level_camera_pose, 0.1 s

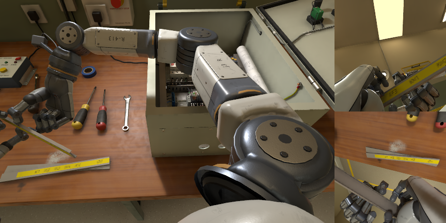R -305 320 202, -48 1 -87, 1 100 0, 11, tips 17 28 107, 18 64 108, 6 45 63, -10 43 56, -22 42 51. L -324 316 229, 50 0 87, 1 100 -1, 23, tips 16 -21 106, 16 -73 107, 6 -43 74, -10 -40 66, -21 -39 60. Camera 1281, 0 79 62, 100 0 0
R424580300452501413501600500011t500500500i500500500m500500500r500500500l500500500 L419579307550500587501600499023t500500500i500500500m500500500r500500500l500500500

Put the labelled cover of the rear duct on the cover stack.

R424580300452501413501600500000t500507496i502491495l501499501 L419579307550500587501600499015t501495500i501505501
